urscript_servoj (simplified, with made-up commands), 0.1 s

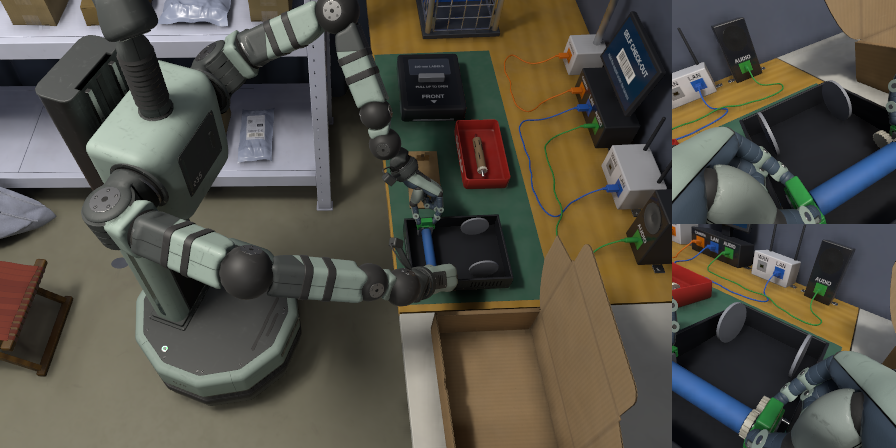R joints 100 12 50 56 7 -28 -29, 647 7 844, -22 49 -84, 90 43 1, 15, tips 16 20 105, 14 57 105, 5 38 53, -9 36 47. L joints 125 25 28 105 14 21 14, 594 131 846, 20 -51 -84, -93 -36 -1, 13, tips 15 -20 104, 13 -54 105, 5 -38 53, -9 -36 47. Torso joints 631. Base. Camera 696 -671 1995, -21 52 -83, 93 36 -2
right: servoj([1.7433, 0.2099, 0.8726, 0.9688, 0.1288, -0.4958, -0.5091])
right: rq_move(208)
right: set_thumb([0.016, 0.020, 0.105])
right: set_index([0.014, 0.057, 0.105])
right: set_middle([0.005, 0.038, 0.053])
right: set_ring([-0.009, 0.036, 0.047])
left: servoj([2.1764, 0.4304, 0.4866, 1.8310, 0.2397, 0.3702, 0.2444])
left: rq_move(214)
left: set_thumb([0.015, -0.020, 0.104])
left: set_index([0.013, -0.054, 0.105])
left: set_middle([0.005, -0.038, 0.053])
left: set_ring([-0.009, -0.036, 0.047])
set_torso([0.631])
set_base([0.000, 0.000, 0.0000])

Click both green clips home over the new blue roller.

right: servoj([1.6968, 0.1821, 0.8630, 0.9094, 0.1222, -0.5215, -0.5166])
right: rq_move(255)
right: set_thumb([0.014, 0.036, 0.100])
right: set_index([0.015, 0.042, 0.101])
left: servoj([2.1306, 0.4144, 0.4830, 1.7949, 0.2264, 0.3574, 0.2337])
left: rq_move(255)
left: set_thumb([0.014, -0.035, 0.100])
left: set_index([0.015, -0.041, 0.101])
left: set_middle([0.005, -0.038, 0.052])
set_torso([0.630])
set_base([0.000, 0.000, -0.0001])
